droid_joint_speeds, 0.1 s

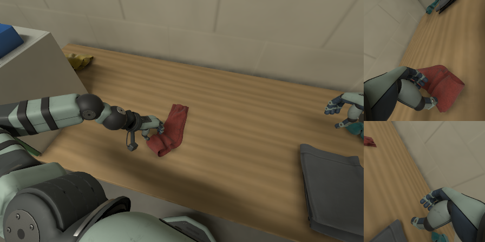R joints 147 29 16 97 12 -21 -45, 575 -236 252, -1 0 -100, 90 43 -1, 36, tips 13 15 104, 18 63 106, 3 63 105, -11 64 102. L joints 128 90 38 135 43 18 -83, 379 278 79, 1 0 -100, -89 46 0, 39, tips 12 -14 104, 18 -65 105, 3 -66 105, -11 -66 102. Torso joints 728. Base. Head 26 54. Camera 119 32 651, 52 25 -82, 43 -90 0

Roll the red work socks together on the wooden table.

[0.00, 0.00, 0.00, 0.01, 0.00, 0.00, 0.00, 0.56, 0.000, 0.000, 0.000, 0.000, 0.000, 0.000, 0.000, 0.000, 0.000, 0.000, 0.000, 0.000, -0.06, 0.27, -0.06, 0.11, -0.13, 0.17, -0.23, 0.54, -0.001, -0.023, 0.000, 0.000, 0.011, 0.000, 0.000, 0.016, 0.000, 0.000, 0.017, 0.000, 0.000, 0.000, 0.000, 0.00, 0.00, 0.00]
